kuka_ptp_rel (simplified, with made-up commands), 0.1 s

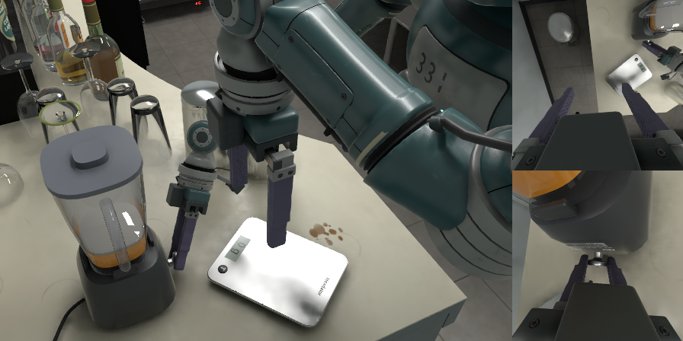R joints 18 32 -27 47 89 -40 -30, 387 -251 38, 46 42 -78, 0 -88 -47, 31. L joints 92 2 -69 76 -94 111 -107, 343 -7 408, 0 0 -100, 0 -100 0, 80. Torso joints 810. Camera 495 315 797, -31 -65 -69, -91 42 0

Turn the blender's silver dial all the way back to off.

R: PTP_REL {A1 -0.08, A2 1.11, A3 -3.46, A4 4.91, A5 -11.48, A6 1.46, A7 12.50}
R: GRIP(0.0)
L: PTP_REL {A1 -0.01, A2 0.04, A3 0.00, A4 0.06, A5 0.02, A6 0.03, A7 0.02}
